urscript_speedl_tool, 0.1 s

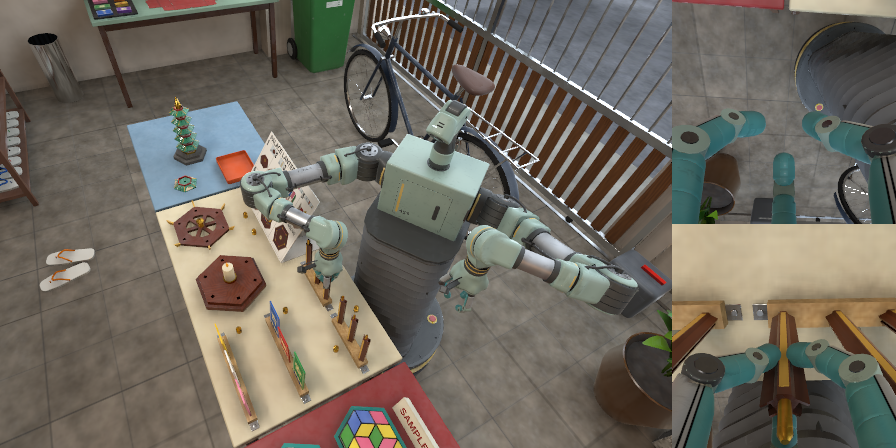R 44 1111 714, -1 100 0, 5 0 100, 8, tips 0 -11 146, 10 5 146, -11 7 146. L 394 939 561, 0 100 0, -88 0 47, 33, tips 0 24 147, 21 -12 147, -21 -12 147. Base. Camera 1241, 5 76 65, 100 -7 0

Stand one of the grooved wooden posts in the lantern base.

speedl(in_tool([-0.001, 0.001, -0.014, 0.00, 0.00, 0.00]), a=5) # right
rq_move(217) # right
set_thumb([0.000, 0.000, 0.000]) # right
set_index([0.000, 0.000, 0.000]) # right
set_middle([0.000, 0.000, 0.000]) # right
speedl(in_tool([0.000, 0.000, 0.000, 0.00, 0.00, 0.00]), a=5) # left
rq_move(197) # left
set_thumb([0.000, 0.000, 0.000]) # left
set_index([0.000, 0.000, 0.000]) # left
set_middle([0.000, 0.000, 0.000]) # left
set_base([0.000, 0.000, 0.00])
